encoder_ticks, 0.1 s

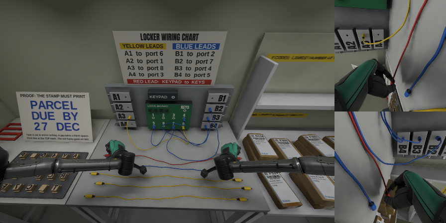R joints 74 48 -120 103 7 -87 72, 462 -332 39, 7 -76 -65, 100 3 6, 2, tips 15 34 125, 16 58 126, 7 44 69, -10 41 61, -22 40 55. L joints 66 42 -107 99 6 -93 65, 473 281 44, 5 77 -64, -100 3 -6, 1, tips 14 -35 124, 16 -59 125, 7 -44 69, -10 -40 61, -21 -39 56. Torso joints 322. Base. Head 0 36. Camera 111 0 609, 78 0 -63, 0 -100 0
2894,2590,686,3216,2130,1062,2864,2,15,34,125,16,58,126,7,44,69,-10,41,61,-22,40,55,2796,2522,828,3178,2112,992,2786,1,14,-35,124,16,-59,125,7,-44,69,-10,-40,61,-21,-39,56,322,0,0,2048,2048,2456

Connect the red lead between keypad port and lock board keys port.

2946,2632,647,3302,2072,1096,2846,0,15,38,124,17,53,125,6,44,69,-10,41,61,-22,40,55,2847,2549,799,3269,2089,1008,2737,0,15,-39,123,17,-55,124,6,-44,70,-10,-40,61,-21,-39,56,322,0,0,2048,2049,2457
